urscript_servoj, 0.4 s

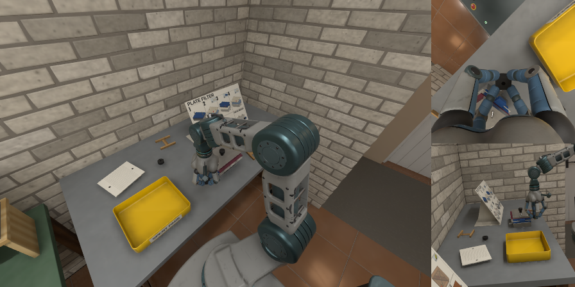R joints 109 -108 10 111 1 59 -7, 350 -169 110, 0 -1 -100, 100 9 0, 28, tips 0 -23 157, 24 0 157, 0 24 157, -23 0 157. Torso joints 576. Base. Camera 0 106 705, 55 -51 -66, -69 -73 0
servoj([1.8971, -1.8768, 0.1736, 1.9431, 0.0253, 1.0235, -0.1295])
rq_move(211)
set_thumb([0.000, -0.023, 0.157])
set_index([0.024, 0.000, 0.157])
set_middle([0.000, 0.024, 0.157])
set_ring([-0.023, 0.000, 0.157])
set_torso([0.576])
set_base([0.000, 0.000, 0.0000])

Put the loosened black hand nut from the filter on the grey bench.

servoj([1.9130, -1.9131, 0.3005, 2.0368, 0.0041, 0.8030, 0.3299])
rq_move(234)
set_thumb([0.000, 0.003, 0.142])
set_index([-0.015, 0.000, 0.130])
set_middle([0.001, -0.015, 0.129])
set_ring([0.014, 0.000, 0.132])
set_base([0.000, 0.000, 0.0001])
